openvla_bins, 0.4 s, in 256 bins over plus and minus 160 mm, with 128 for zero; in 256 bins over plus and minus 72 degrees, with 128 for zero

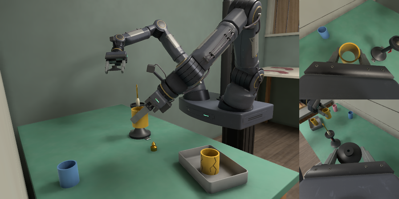R -179 -147 1071, -2 82 -58, -100 4 9, 72. L -39 56 701, -71 62 34, 24 -24 94, 54. Base. Camera 375, -5 -97 -24

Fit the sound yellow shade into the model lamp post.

128 128 128 128 128 128 153 121 60 166 129 139 131 121 128 128 128
